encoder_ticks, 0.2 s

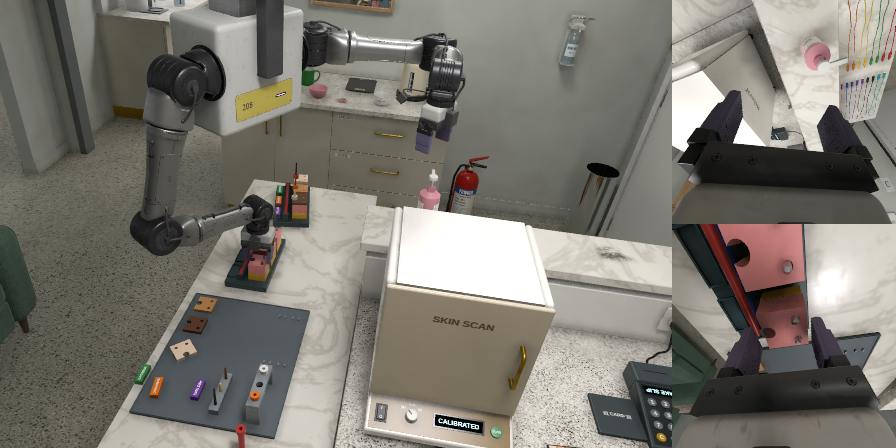R joints 0 22 -84 105 2 -84 145, 78 -25 102, 0 0 -100, 87 49 0, 62. L joints 87 47 -81 112 91 -97 65, 485 209 560, 0 0 -100, 0 100 0, 94. Torso joints 663. Base. Camera 1034 -961 1134, -48 68 -56, 78 62 7
2047,2294,1094,3244,2072,1096,3696,62,3040,2583,1125,3319,3081,944,2783,94,663,0,0,2048

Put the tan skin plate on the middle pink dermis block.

2046,2349,1089,3313,2075,1082,3703,62,3040,2583,1125,3319,3081,944,2783,94,663,0,0,2048
